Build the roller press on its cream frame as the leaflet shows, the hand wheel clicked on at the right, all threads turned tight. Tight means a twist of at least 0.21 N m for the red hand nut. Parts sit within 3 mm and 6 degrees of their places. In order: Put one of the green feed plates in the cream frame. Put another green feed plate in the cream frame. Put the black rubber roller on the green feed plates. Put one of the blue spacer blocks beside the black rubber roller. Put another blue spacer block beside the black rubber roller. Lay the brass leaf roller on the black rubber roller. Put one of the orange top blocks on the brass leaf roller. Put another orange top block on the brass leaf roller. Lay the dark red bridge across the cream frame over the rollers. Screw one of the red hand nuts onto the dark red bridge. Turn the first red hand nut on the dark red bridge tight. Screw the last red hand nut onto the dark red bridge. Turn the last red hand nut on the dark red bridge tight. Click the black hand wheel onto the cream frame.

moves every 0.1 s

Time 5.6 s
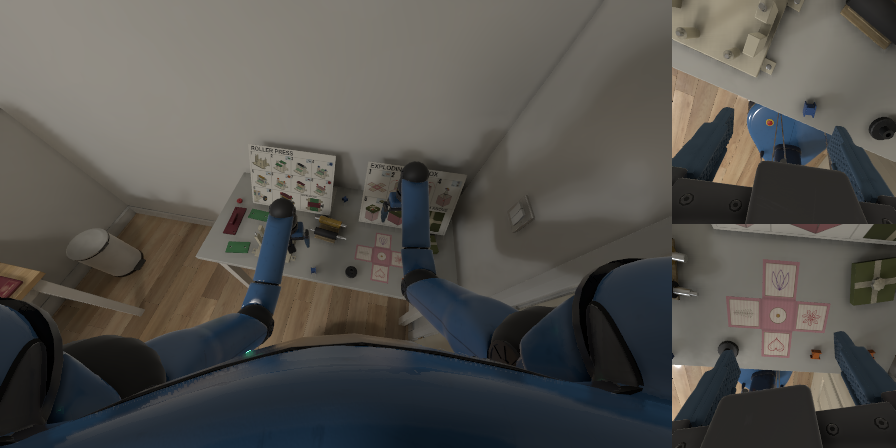C558 R555679369500600500600500506094e552644292 L457698350500600500600500506094e446650272

hold
B501501500
B505503498
B510505496
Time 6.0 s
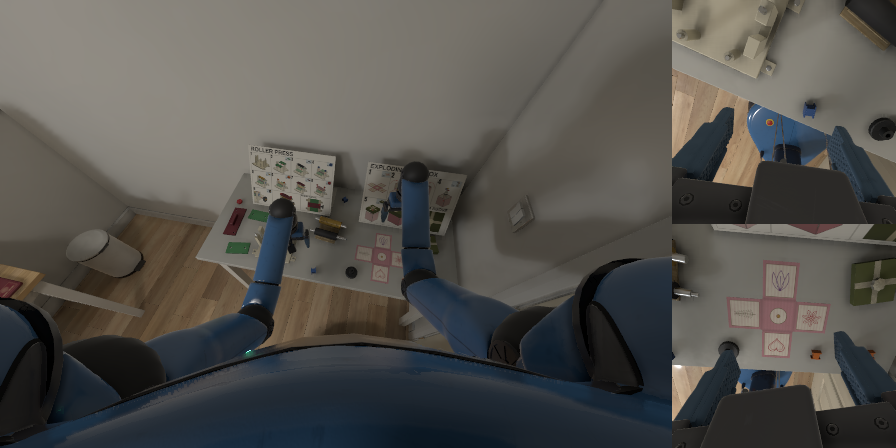C558 R555679369500600500600500506094e552644293 L457698351500600500600500506094e446650272

B515507495
B519510494
B523512493
B526514491
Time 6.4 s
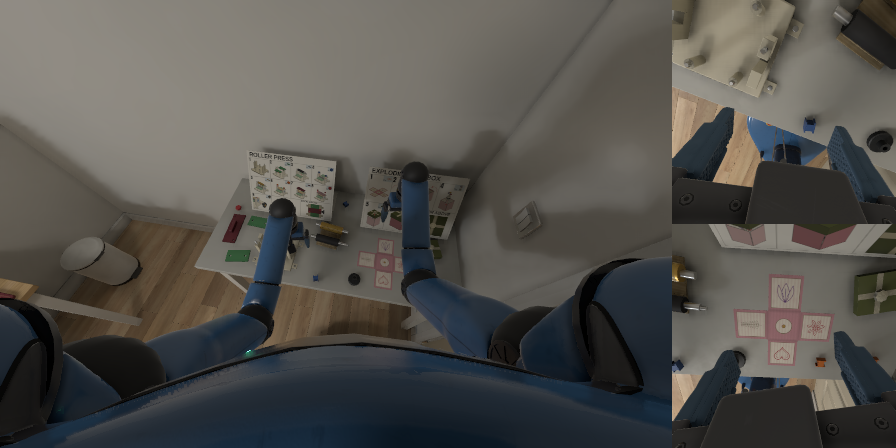C558 R555679369500600500600500506094e552644291 L457698350500600500600500506094e447650270

B529515490
B531516490
B533516489
B533517489
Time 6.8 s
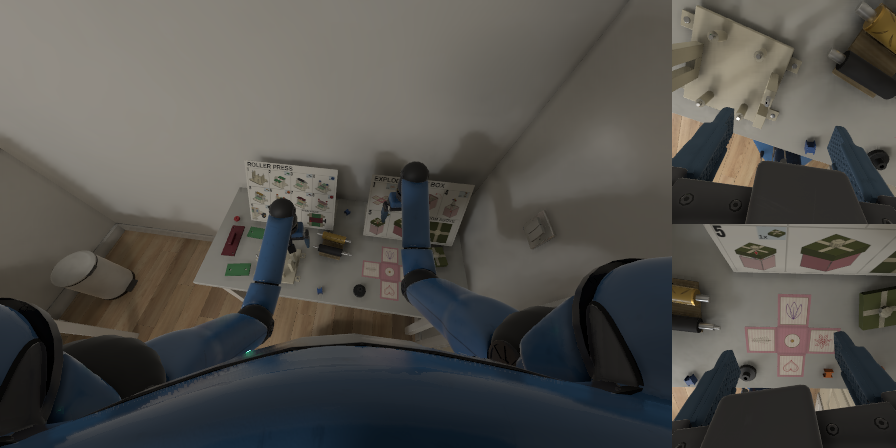C558 R555679369500600500600500506094e553644291 L457698350500600500600500506094e447650270

B533517489
B532517489
B531516489
B528515491
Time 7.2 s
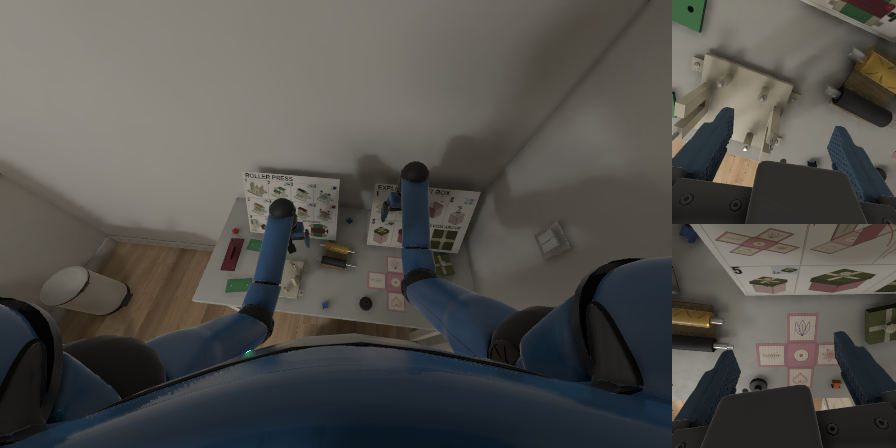C558 R555679369500600500600500506094e553644290 L457698350500600500600500506094e447650270

B526513492
B523511492
L501499499 B518509493
B513507495
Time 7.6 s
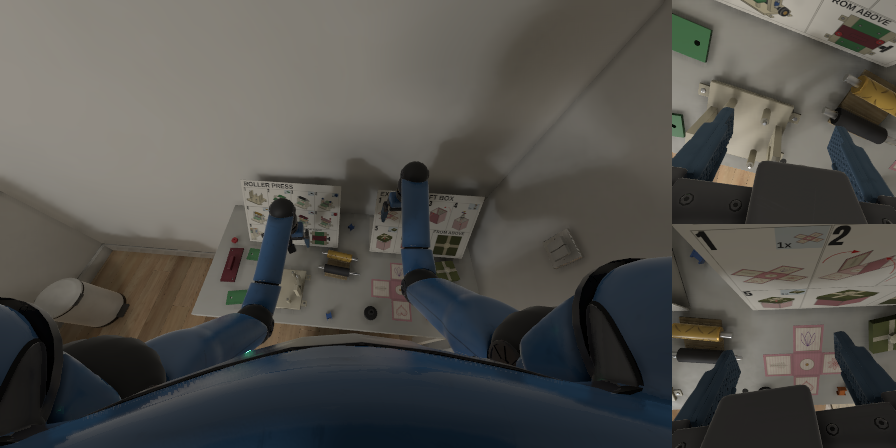C558 R555680368500600500600500506094e552644291 L457698350500600500600500506094e447650270

B509505497
B505503499
hold
hold
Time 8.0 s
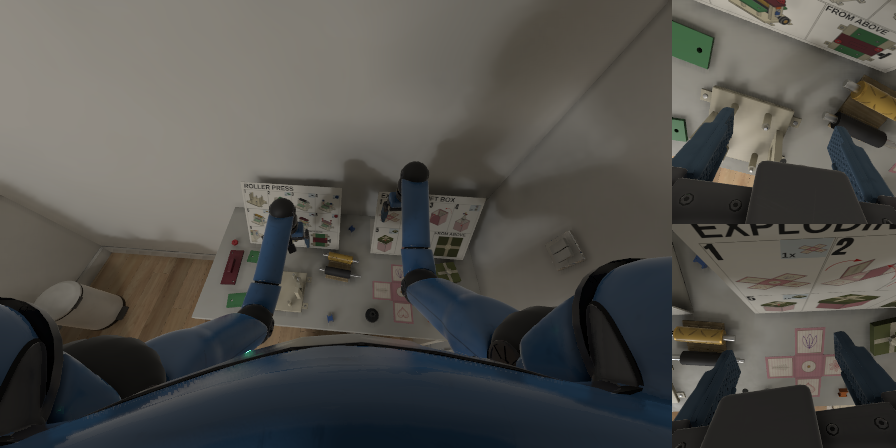C558 R555679369500600500600500506094e552644292 L457698350500600500600500506094e447650272

hold
hold
hold
hold
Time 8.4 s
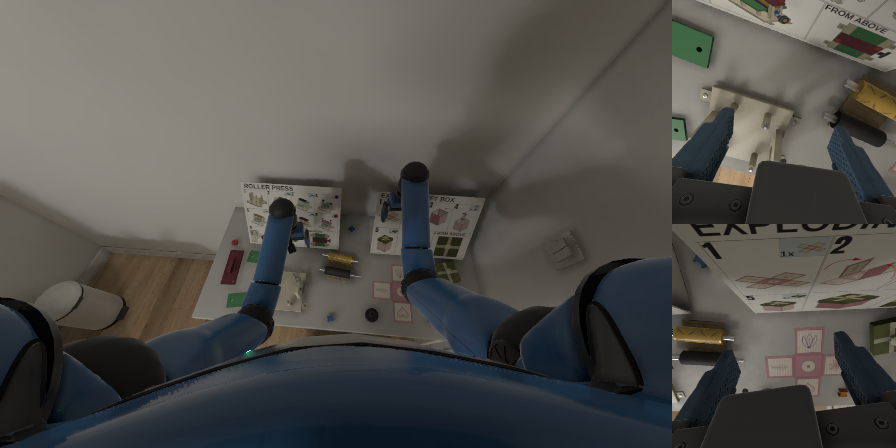C558 R555679369500600500600500506094e552644292 L457698350500600500600500506094e446650272

hold
R500499499
hold
L500500500500500500476
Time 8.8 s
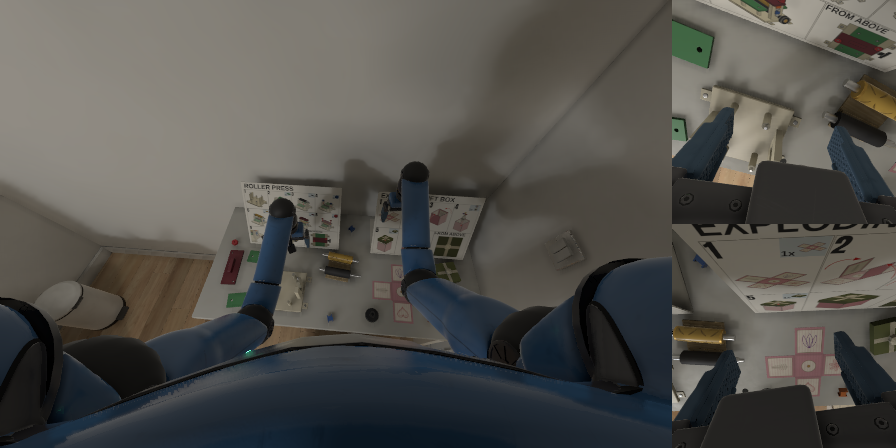C558 R555679369500600500600500506094e552644292 L457698350500600500600500506094e446650272

L495504500500496500500
L487510501500489500500
L475519502500480500500
L465527504500471500500
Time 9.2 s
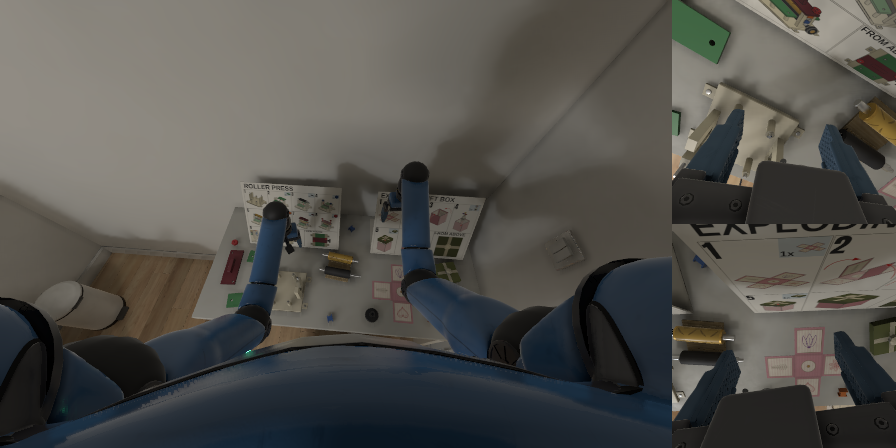C558 R555679369500600500600500506094e552644292 L449704351500600500596500528070e445650271

L457533505500465500500
L453536506501461500500
L451537505500459501500
L451538505500459501500
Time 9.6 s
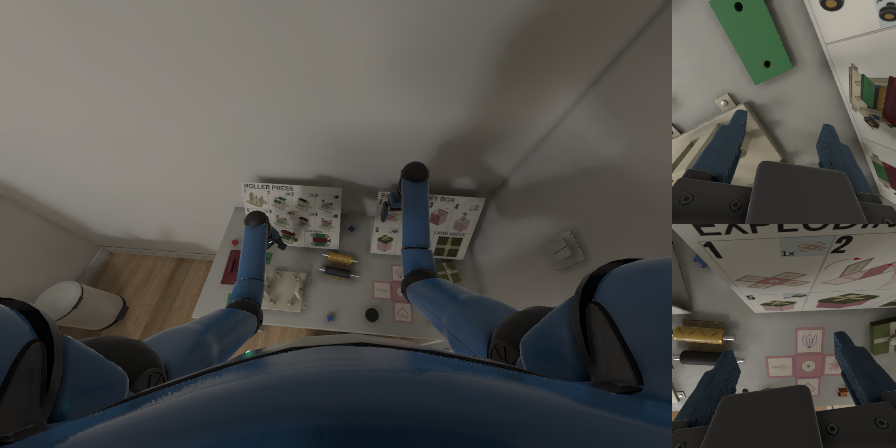C558 R555679369500600500600500506094e552644292 L429721354500600499563501578070e439649275

L454536505501461501500
L458532505501465500500
L467524504501473500500
L477516503500481501500
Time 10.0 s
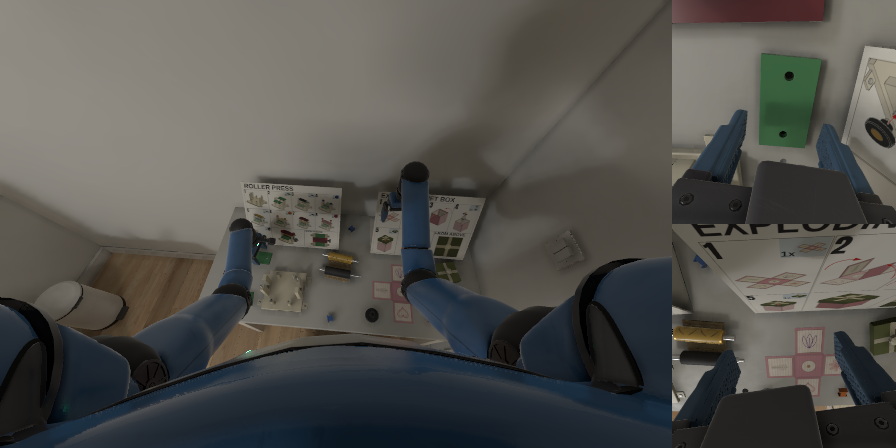C558 R555679369500600500600500506094e552644292 L412734355501600500520500598070e432644283

L488508501500490501500
L496502500
hold
hold
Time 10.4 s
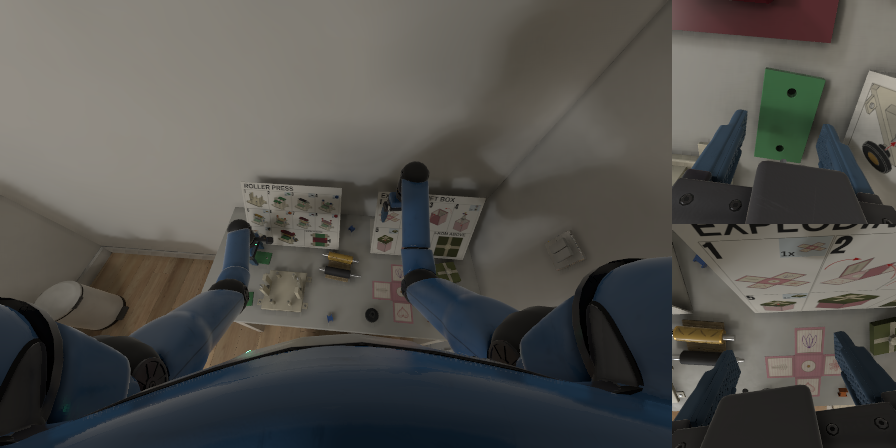C558 R555679369500600500600500506094e552644292 L410735356500600500515500599070e430643286

hold
L500501501
L501503502501499500500
L501504501
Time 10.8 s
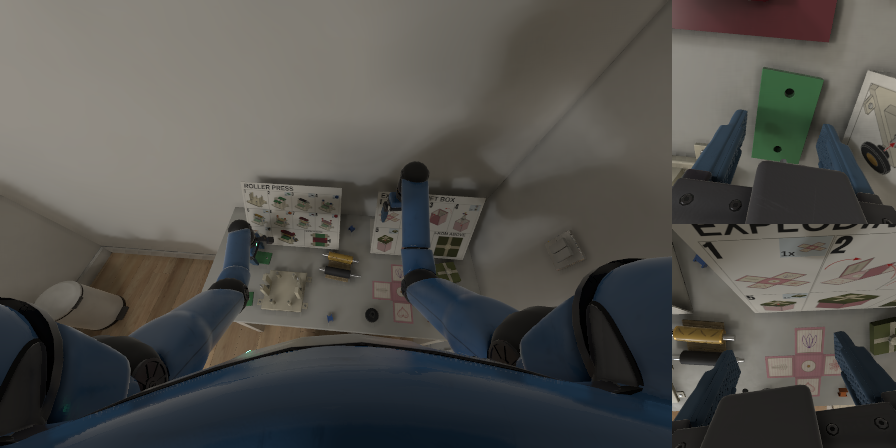C558 R555679369500600500600500506094e552644292 L410736356500600500514500599070e430643286

L501504500
L501504501
L501504500
L500504500
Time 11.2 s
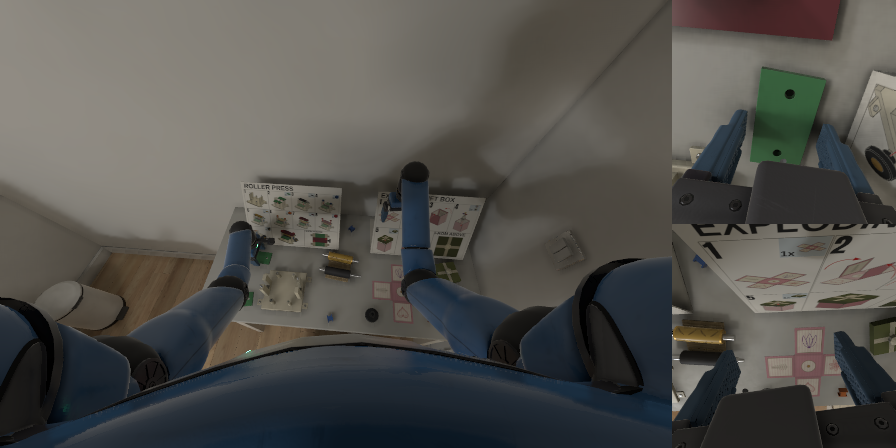C558 R555679369500600500600500506094e552644292 L411738356500600500514500599070e430642288

L499504500
L499504500
L500504500
L500502500
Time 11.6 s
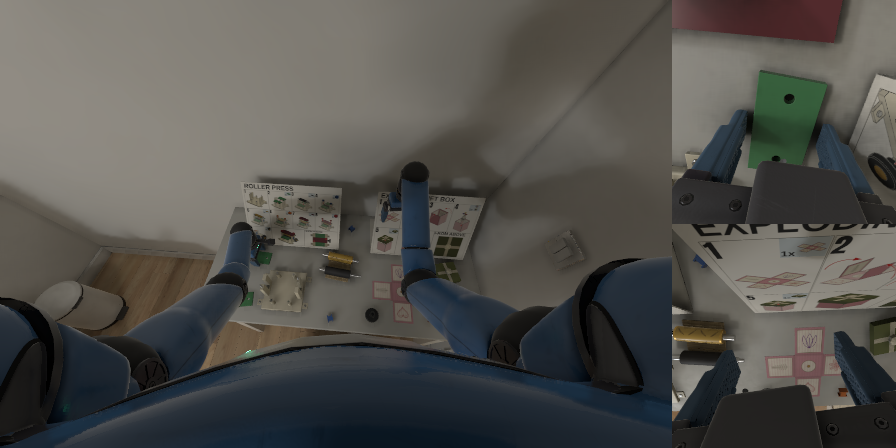C558 R555679369500600500600500506094e552644292 L410740356500600500514500599070e429641289

hold
L500500500500500500460
L500500500500500500460
L500500500500500500460
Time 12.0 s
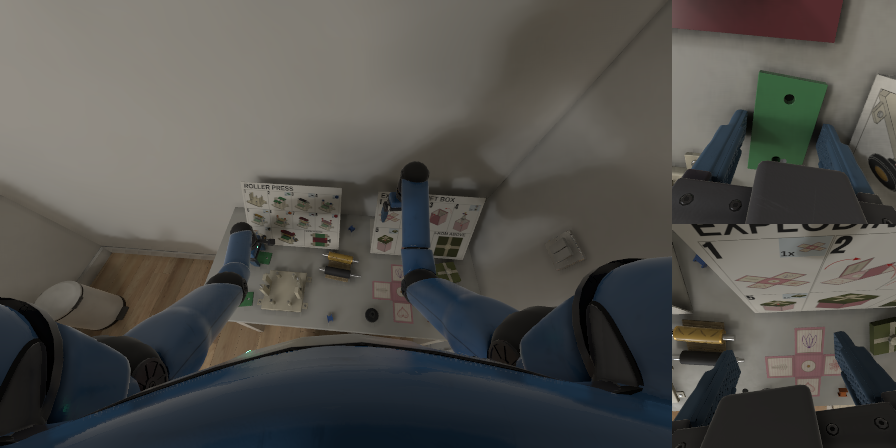C558 R555679369500600500600500506094e552644292 L410740356500600500514500599070e429640290

hold
L500499500500500500460
L500499500500500500490
L500500499500500500490
L500500500500500500490
L500499500
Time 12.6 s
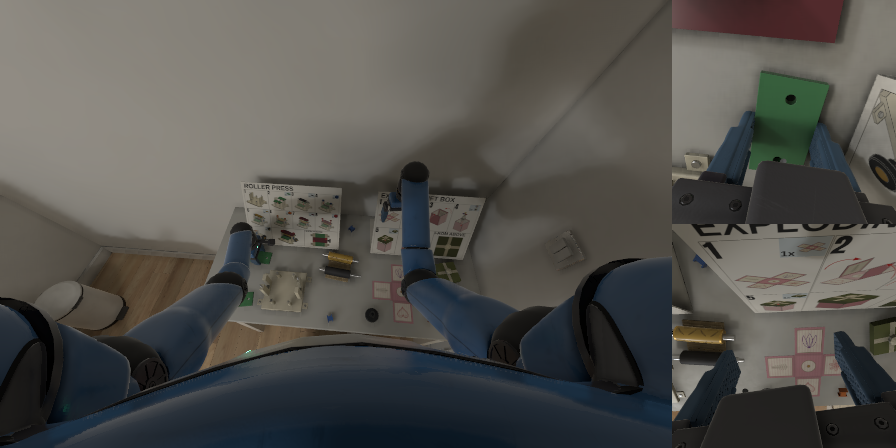C558 R555679369500600500600500506094e552644292 L410740356500600500514500599055e429640290

hold
hold
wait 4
L500491500
L502481499
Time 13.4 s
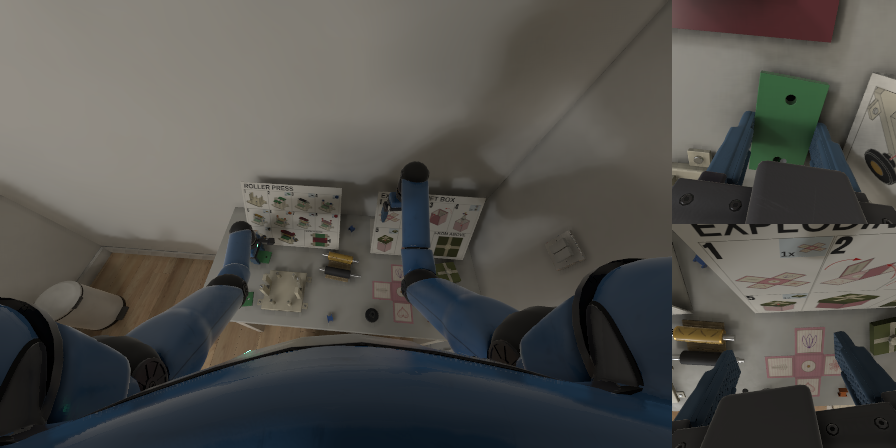C558 R555679369500600500600500506094e552644292 L410737356500600500514500599055e430641288

L509473493
L517467487
L528467479500499500500
L538469473499498500500
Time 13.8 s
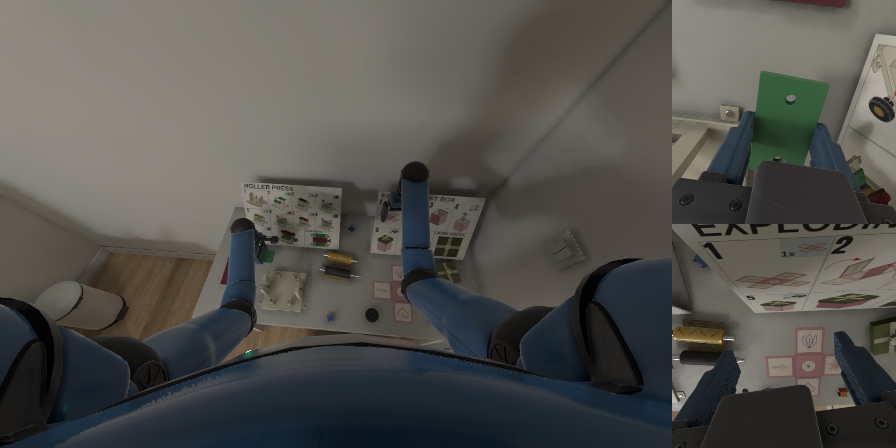C558 R555679369500600500600500506094e552644292 L420723349500600501513499599055e435648274

L542472470499498500500
L542473470499498500500
L539475472
L535478475499499499500
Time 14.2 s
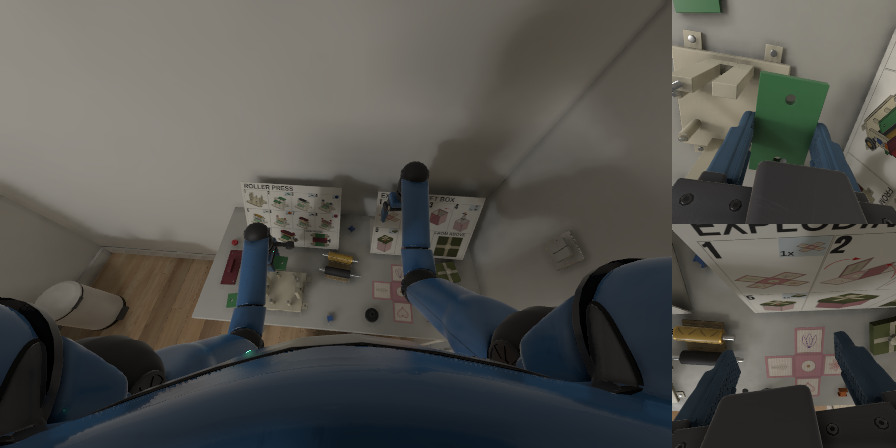C558 R555679369500600500600500506094e552644292 L437711337499600500511500599055e441653258

L528489480500498499500
L520502486
L511518492
L505530496499500500500
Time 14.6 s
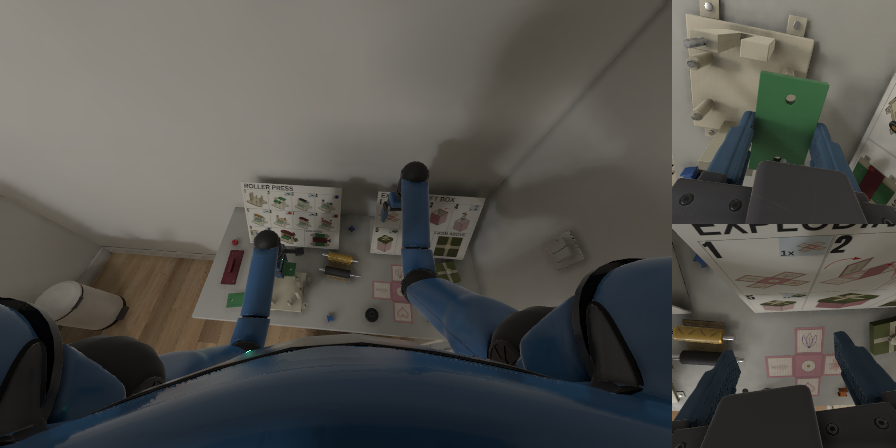C558 R555679369500600500600500506094e552644292 L445715332500600500509500600055e443654252

L502528499
L500519501
L500509500
L500502499
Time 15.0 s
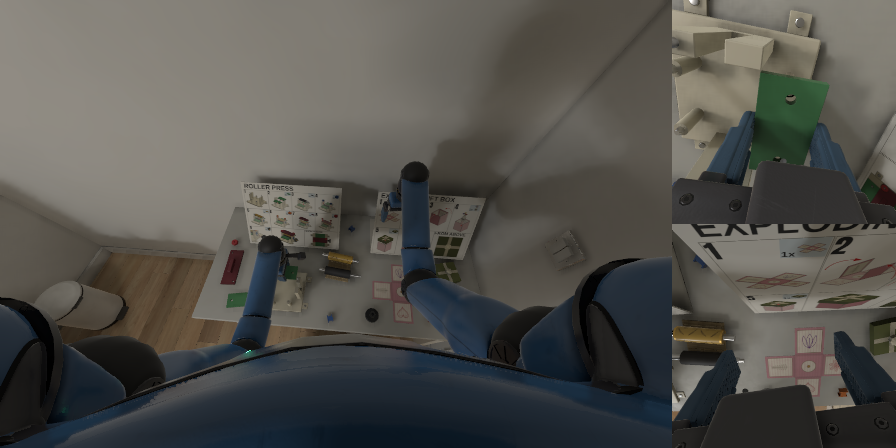C558 R555679369500600500600500506094e552644292 L445723332500600500509500600055e443654252

hold
hold
L500500500
L500502500
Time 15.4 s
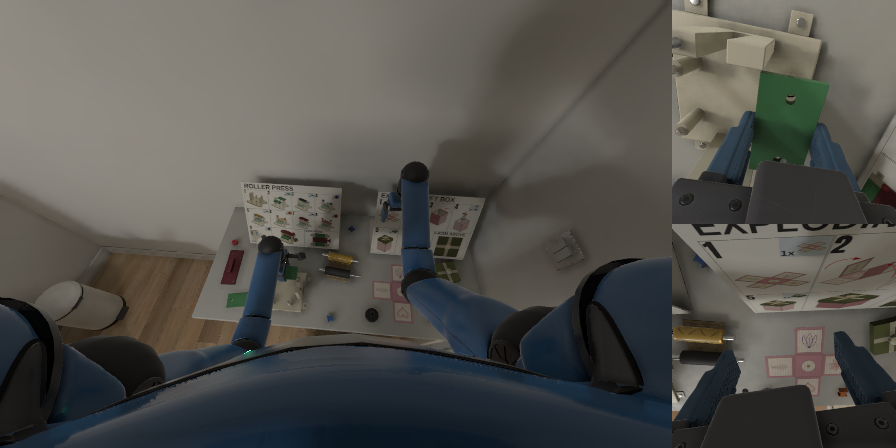C558 R555679369500600500600500506094e552644292 L445723332500600500509500600055e443654252

L500504500
L500505500501500499500
L501505500
L501505499
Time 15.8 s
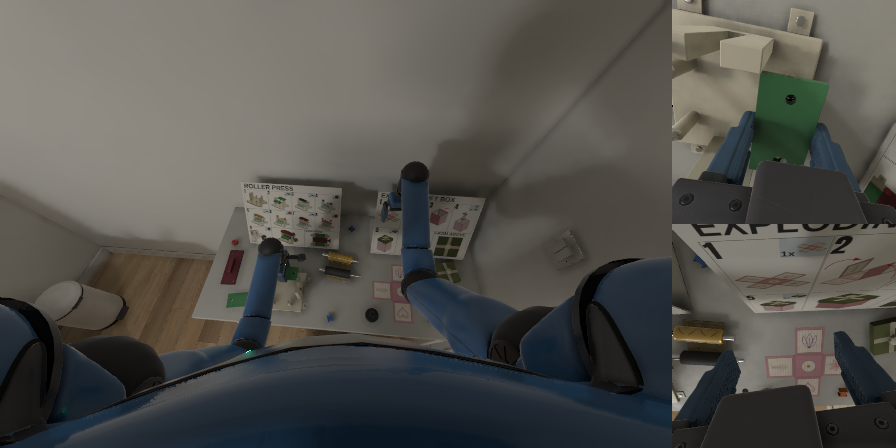C558 R555679369500600500600500506094e552644292 L445725332501600501509499600055e443654252

L500505500
L500505500
L500504500
L500502500
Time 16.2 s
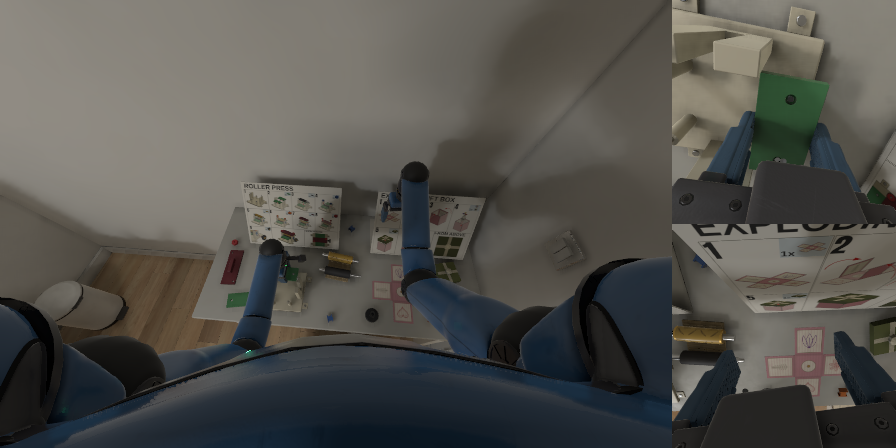C558 R555679369500600500600500506094e552644292 L445727332500600501509499600055e443654253

hold
hold
L500501499500500500510
L500501499500500500509
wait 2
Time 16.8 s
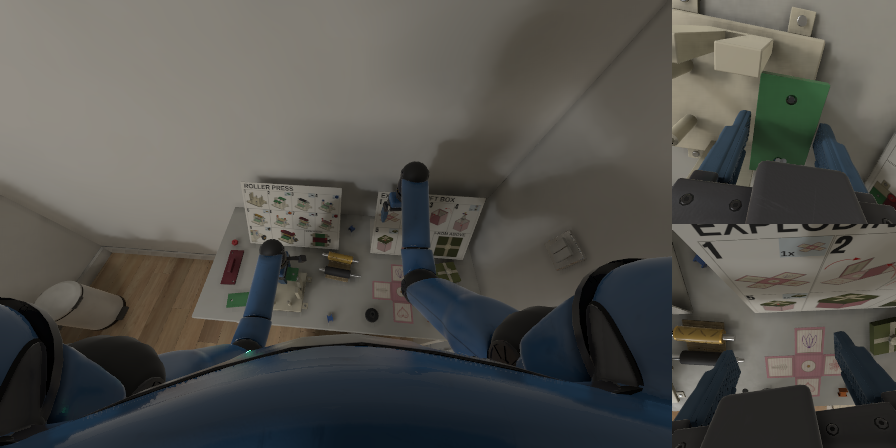C558 R555679369500600500600500506094e552644292 L445727332500600501509499600064e443654253

hold
hold
L500494500
L500485500
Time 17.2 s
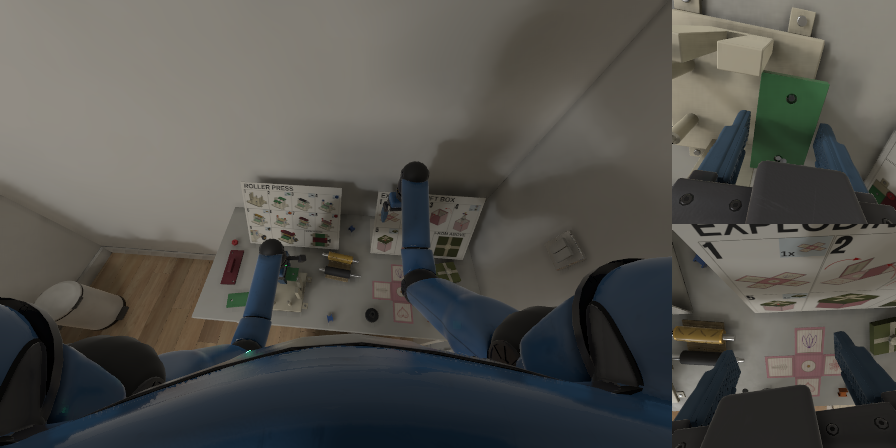C558 R555679369500600500600500506094e552644292 L445726331500600501509499600064e443654252

L499472500500501500500
L498459499500504500500
L493455497500513500506
L485459493499527500500
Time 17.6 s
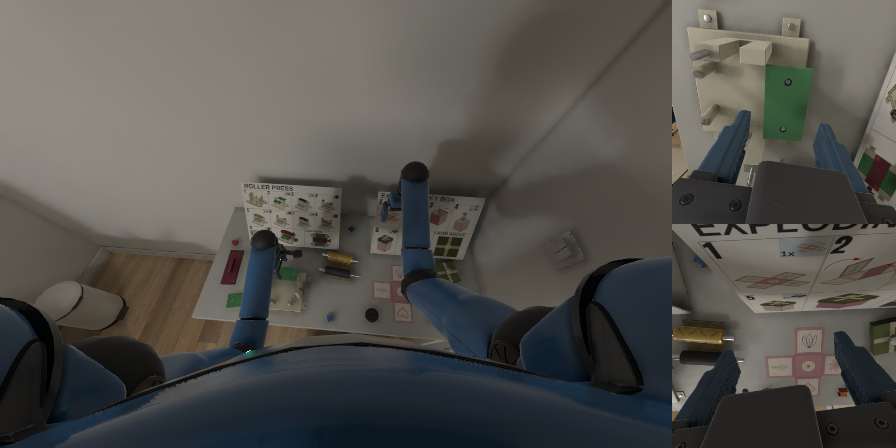C558 R555679369500600500600500506094e552644292 L443708331500600501524499597064e442654250

L479472489499539500500
L475488487499546500500
L472497486500549501500
L472501486500549501500
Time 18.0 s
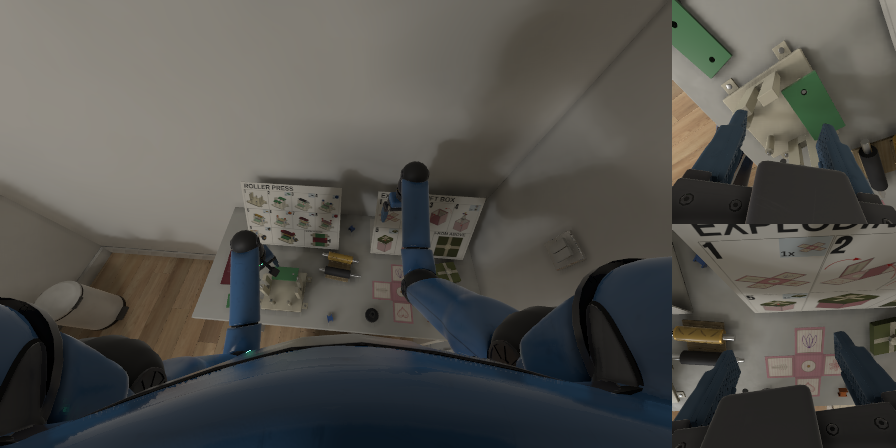C558 R555679369500600500600500506094e552644292 L431703325501600501581499559070e442654247

L474502486500549501500
L474501487500549501500
L474501487499549501500
L474502487499549501500
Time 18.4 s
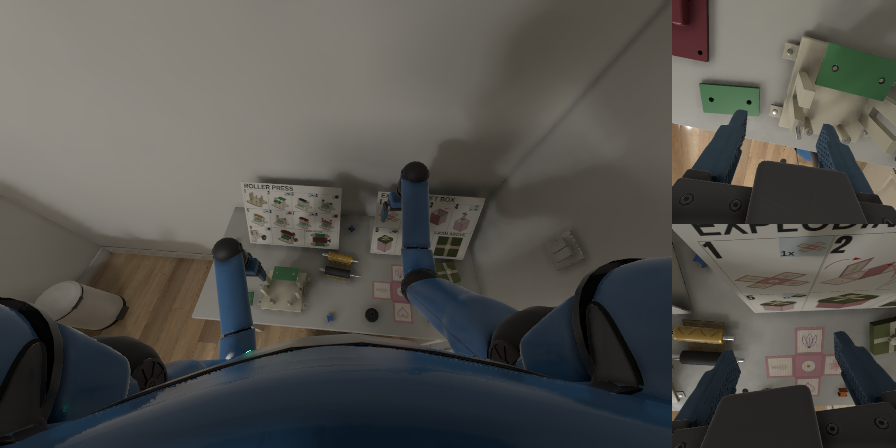C558 R555679369500600500600500506094e552644292 L420704319500600500599500488070e442654243

L473502487500549500500
L473501487500549500500
L474501487500549501500
L474505487500548501500
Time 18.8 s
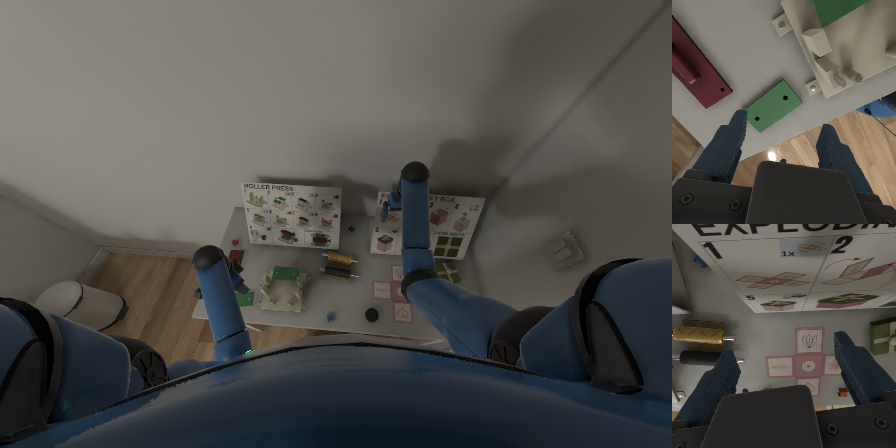C558 R555679369500600500600500506094e552644292 L408705314500600500564500423070e443654242

L474510487500548501500
L477521488500543501500
L482537491500534500500
L489548494500521500500
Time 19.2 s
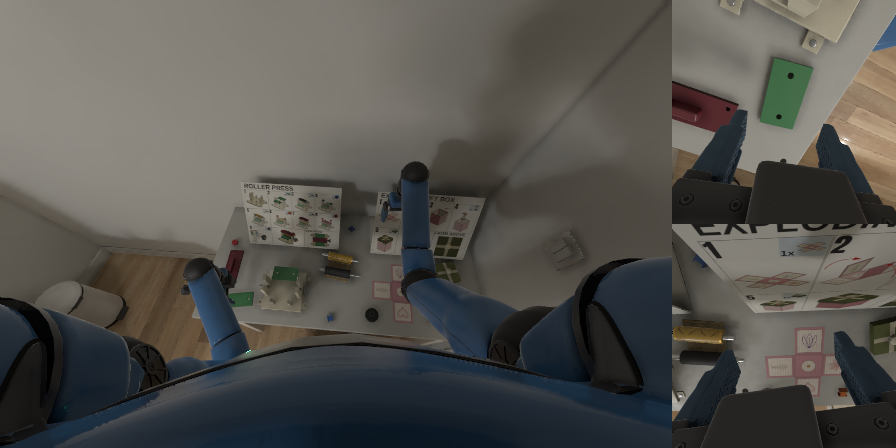C558 R555679369500600500600500506094e552644292 L399717309501600500512500401070e443654243

L496551498500509501500
L499544500
L500531500
L501517500
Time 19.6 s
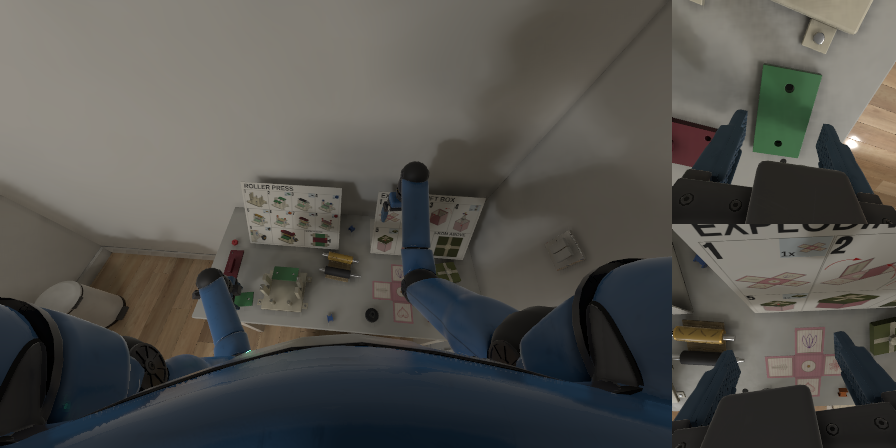C558 R555679369500600500600500506094e552644292 L398735308500600500508500400070e442654245

L501506500
hold
hold
L500501500
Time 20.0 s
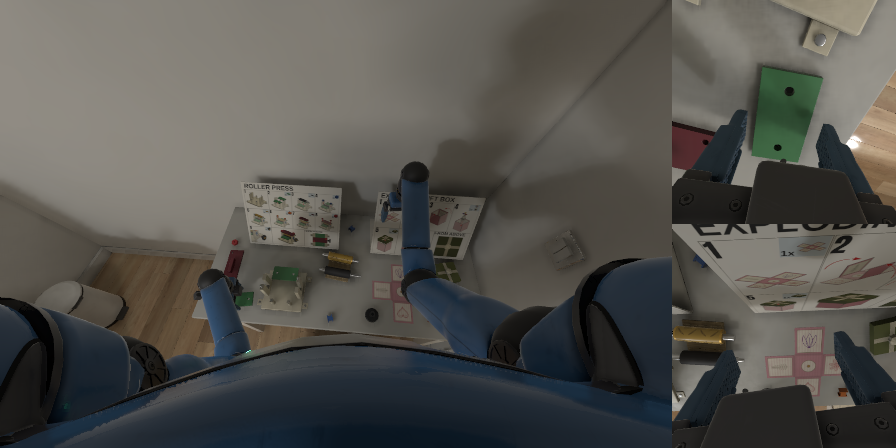C558 R555679369500600500600500506094e552644292 L398735309500600500508500400070e441654245

L500503501
L500504501
L500505500
L500505500
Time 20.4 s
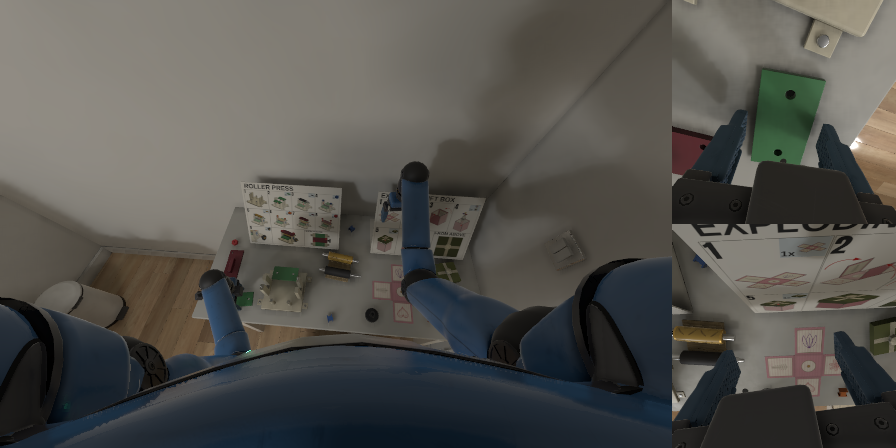C558 R555679369500600500600500506094e552644292 L398737309500600500508500400070e441654246

L500505500
L500505500
L500505500
L500504500
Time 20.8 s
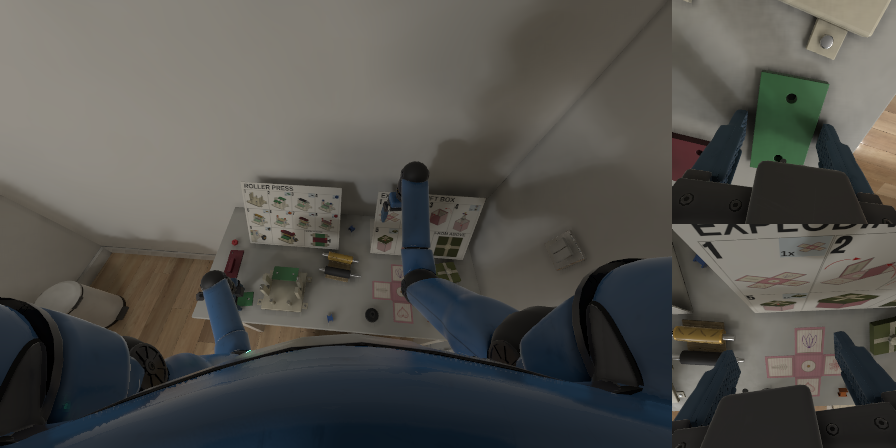C558 R555679369500600500600500506094e552644292 L398740309500600500508500400070e440654246

hold
hold
L501499499500500500460
L501499499500500500460
L500500500500500500460
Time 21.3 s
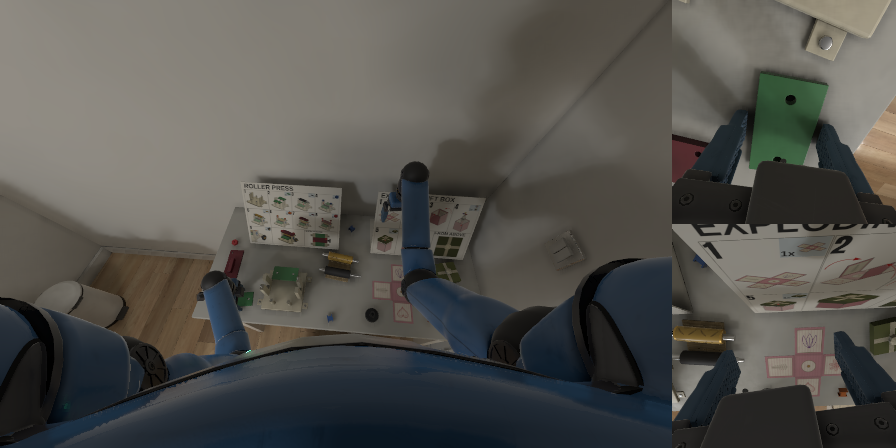C558 R555679369500600500600500506094e552644292 L398740309500600500508500400070e441654246

hold
hold
L500500500500500500460
L500500500500500500490
